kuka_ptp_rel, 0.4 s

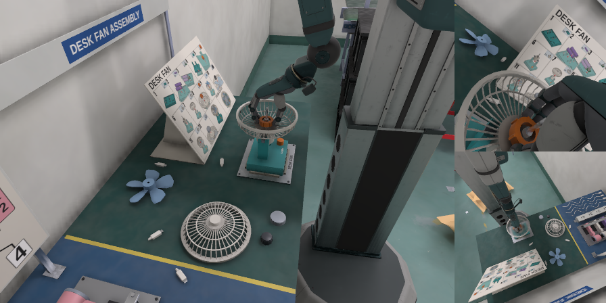R joints 98 70 129 -58 5, 24 -377 153, 4 -5 -100, -21 -98 4, 35, tips 14 22 124, 22 73 125, 4 71 125. Torso joints 939. Base. Camera 728 -350 608, -76 -16 -63, -17 98 -4

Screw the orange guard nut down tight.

PTP_REL {A1 2.65, A2 12.91, A3 -1.05, A4 -26.87, A5 35.50}
GRIP(20.1)
SET_thumb({thumb_x 1.1, thumb_y 4.0, thumb_z -0.8})
SET_index({index_x -0.4, index_y -1.6, index_z -0.7})
SET_middle({middle_x 0.0, middle_y -1.6, middle_z -1.0})
